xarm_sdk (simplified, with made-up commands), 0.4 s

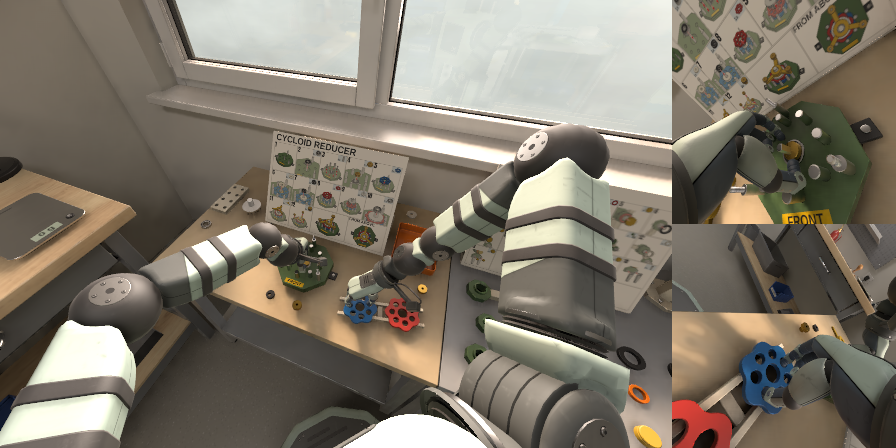R 366 -208 24, 0 0 -100, 34 94 0, 22, tips 12 15 105, 12 62 105, 5 36 63, -9 34 56. L 543 -120 31, -7 -6 -100, -92 40 4, 19, tips 13 -17 91, 15 -60 92, 5 -38 52, -8 -36 46. Base. Head -24 47. Camera 126 -34 648, 62 -27 -74, -41 -91 0
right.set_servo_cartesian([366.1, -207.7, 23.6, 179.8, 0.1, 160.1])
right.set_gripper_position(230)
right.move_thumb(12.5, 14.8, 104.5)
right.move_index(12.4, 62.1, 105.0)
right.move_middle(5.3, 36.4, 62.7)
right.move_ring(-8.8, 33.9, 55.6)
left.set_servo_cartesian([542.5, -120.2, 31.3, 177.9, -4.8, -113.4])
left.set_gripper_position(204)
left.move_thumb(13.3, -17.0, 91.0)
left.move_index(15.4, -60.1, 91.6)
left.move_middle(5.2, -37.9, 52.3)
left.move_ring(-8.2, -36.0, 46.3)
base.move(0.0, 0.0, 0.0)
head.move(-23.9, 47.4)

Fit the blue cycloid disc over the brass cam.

right.set_servo_cartesian([365.9, -208.0, 20.9, 179.6, 0.0, 160.1])
right.set_gripper_position(65)
right.move_thumb(13.5, 24.1, 103.1)
right.move_index(13.4, 54.1, 103.6)
right.move_middle(5.4, 36.4, 60.7)
right.move_ring(-8.8, 33.9, 53.6)
left.set_servo_cartesian([531.1, -65.7, 74.3, 177.8, -3.8, -117.1])
left.set_gripper_position(189)
left.move_thumb(13.3, -17.6, 91.1)
left.move_index(14.2, -61.1, 91.6)
left.move_middle(5.2, -36.6, 60.2)
left.move_ring(-8.2, -34.8, 53.6)
base.move(0.0, -0.1, 0.0)
